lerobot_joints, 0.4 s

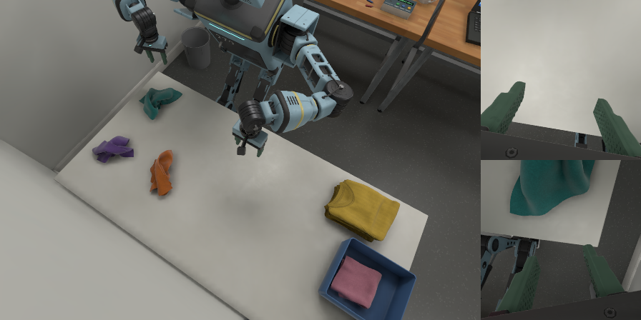R joints 150 64 -112 138 -77 84 -130, 349 -256 959, 0 1 -100, 37 -93 -1, 50. L joints 129 54 -85 95 97 -102 41, 526 327 1009, -1 -1 -100, -1 -100 1, 80. Torso joints 380. Base. Camera 929 539 1898, -35 -22 -91, -54 84 1
{"right_j1.pos": 149.7, "right_j2.pos": 63.8, "right_j3.pos": -111.6, "right_j4.pos": 138.4, "right_j5.pos": -76.6, "right_j6.pos": 84.1, "right_j7.pos": -130.0, "right_grip.pos": 46, "left_j1.pos": 128.7, "left_j2.pos": 54.4, "left_j3.pos": -85.5, "left_j4.pos": 94.9, "left_j5.pos": 97.5, "left_j6.pos": -102.0, "left_j7.pos": 40.8, "left_grip.pos": 72, "t1.pos": 380.4, "forward.pos": 0.0, "left.pos": 0.0, "turn_left.pos": 0.0}

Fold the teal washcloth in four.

{"right_j1.pos": 149.7, "right_j2.pos": 63.8, "right_j3.pos": -111.6, "right_j4.pos": 138.4, "right_j5.pos": -76.6, "right_j6.pos": 84.1, "right_j7.pos": -130.0, "right_grip.pos": 46, "left_j1.pos": 128.7, "left_j2.pos": 54.4, "left_j3.pos": -85.4, "left_j4.pos": 94.8, "left_j5.pos": 97.5, "left_j6.pos": -102.0, "left_j7.pos": 40.8, "left_grip.pos": 72, "t1.pos": 380.4, "forward.pos": -7.4, "left.pos": -40.4, "turn_left.pos": 0.1}
